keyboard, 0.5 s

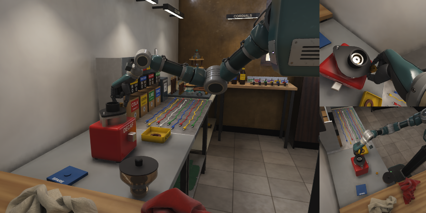R -174 234 985, -1 100 0, -95 -1 32, 16, tips 15 26 125, 15 69 126, 6 43 74, -10 40 66, -22 40 59. Base. Camera 1167, 0 25 97, 100 1 0

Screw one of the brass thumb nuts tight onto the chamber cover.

> a8 f2 w4 q2 x1
